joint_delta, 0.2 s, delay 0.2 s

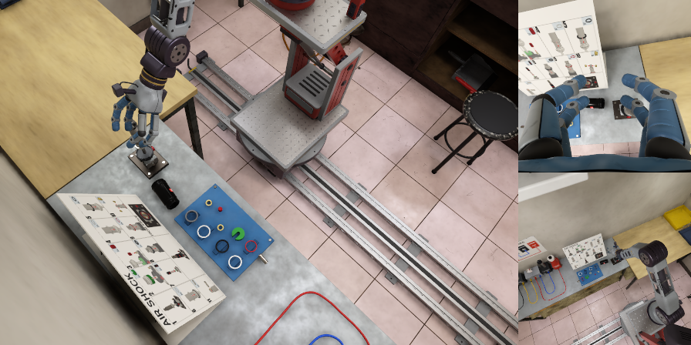R joints -5 42 116 5 -20 97, 762 53 1073, 66 3 -75, -8 -99 -11, 50, tips 18 -34 147, 18 33 147, -18 33 147, -18 -33 147. Torso joints 627. Base. Camera 917 601 1907, -34 -27 -90, -70 71 6

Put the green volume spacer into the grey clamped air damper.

R418583488512390480499t500500500i500500500m500500500r500501500 B500500500
